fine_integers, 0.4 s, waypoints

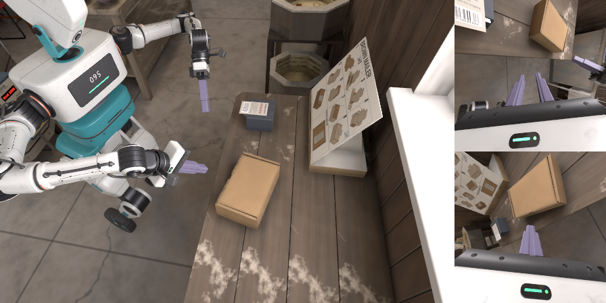R 608 -96 928, 29 59 -76, -33 -68 -66, 0. L 475 156 917, 33 -59 -74, 35 -65 67, 30. Base. Camera 945 -474 1634, -33 52 -79, 89 45 -7
60760,-9611,92772,-23765,5434,-2091,0,47468,15551,91713,23399,5993,2462,3000,0,0,0

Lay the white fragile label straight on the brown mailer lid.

66340,-10413,92315,-22842,7161,-3035,0,49924,21946,91239,19924,10718,5609,3000,0,0,0
